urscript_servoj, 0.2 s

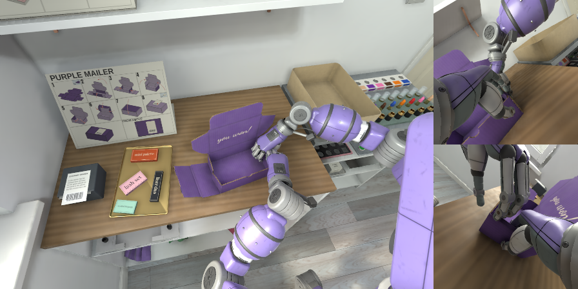R joints 111 35 -81 76 108 -66 -55, 578 -87 826, 1 -2 -100, 3 100 -2, 7, tips 15 45 122, 21 67 124, 4 67 124, -12 66 121. L joints 67 14 -48 126 7 -80 33, 503 -69 880, 37 -22 -91, -80 43 -43, 41, tips 15 -19 124, 21 -75 125, 3 -75 125, -12 -75 122. Torso joints 320. Base. Camera 253 271 1548, 52 -24 -82, -41 -91 0
servoj([1.9388, 0.6185, -1.4110, 1.3219, 1.8933, -1.1596, -0.9672]) # right
rq_move(236) # right
set_thumb([0.015, 0.045, 0.122]) # right
set_index([0.021, 0.067, 0.124]) # right
set_middle([0.004, 0.067, 0.124]) # right
set_ring([-0.012, 0.066, 0.121]) # right
servoj([1.1643, 0.2420, -0.8362, 2.2009, 0.1252, -1.3954, 0.5787]) # left
rq_move(146) # left
set_thumb([0.015, -0.019, 0.124]) # left
set_index([0.021, -0.075, 0.125]) # left
set_middle([0.003, -0.075, 0.125]) # left
set_ring([-0.012, -0.075, 0.122]) # left
set_torso([0.320])
set_base([0.000, 0.000, 0.0000])

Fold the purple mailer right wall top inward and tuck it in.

servoj([1.9353, 0.6154, -1.4125, 1.3161, 1.8929, -1.1579, -0.9691]) # right
rq_move(255) # right
set_thumb([0.018, 0.068, 0.110]) # right
set_index([0.020, 0.048, 0.118]) # right
set_middle([0.004, 0.059, 0.121]) # right
set_ring([-0.012, 0.059, 0.119]) # right
servoj([1.1536, 0.2474, -0.8399, 2.1878, 0.1233, -1.3799, 0.5778]) # left
rq_move(145) # left
set_middle([0.004, -0.075, 0.125]) # left
set_ring([-0.012, -0.075, 0.121]) # left
set_base([0.000, 0.000, 0.0001])
